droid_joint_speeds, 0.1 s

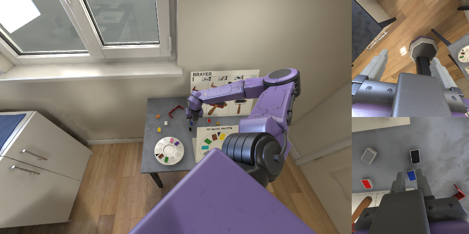R joints 125 83 19 109 64 64 44, 379 -437 43, 0 0 -100, 56 83 0, 28. L joints 170 -4 -13 99 31 -85 10, 468 310 437, 0 0 -100, 0 -100 0, 94. Torso joints 788. Base. Head -42 54. Camera 104 -49 735, 44 -39 -81, -67 -74 0

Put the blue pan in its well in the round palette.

[-0.18, -0.17, 0.03, -0.10, 0.16, -0.22, -0.20, 0.70, -0.01, 0.00, 0.00, -0.01, 0.00, 0.00, 0.00, 0.00, 0.000, 0.000, 0.000, 0.00, 0.00, 0.00]
